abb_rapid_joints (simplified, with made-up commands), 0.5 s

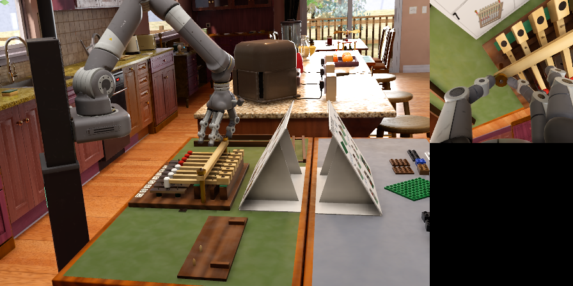R joints -32 36 -53 119 28 53 97, 512 -95 139, 0 1 -100, -93 -37 0, 23, tips 0 -25 175, 30 98 175, 0 22 178, -30 95 176. Torso joints 788. Base. Camera -163 -1785 627, 34 90 -27, 93 -37 -6
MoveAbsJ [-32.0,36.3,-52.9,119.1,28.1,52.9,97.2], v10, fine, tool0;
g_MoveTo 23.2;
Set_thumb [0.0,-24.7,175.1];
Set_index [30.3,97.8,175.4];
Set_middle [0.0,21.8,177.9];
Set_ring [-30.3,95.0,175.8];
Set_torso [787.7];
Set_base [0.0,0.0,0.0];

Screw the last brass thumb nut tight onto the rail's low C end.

MoveAbsJ [-40.0,44.7,-64.5,119.1,36.8,61.6,131.3], v100, fine, tool0;
g_MoveTo 8.7;
Set_thumb [0.0,-13.2,171.1];
Set_index [30.3,97.4,175.5];
Set_middle [0.0,1.8,170.5];
Set_ring [-30.3,94.6,176.0];
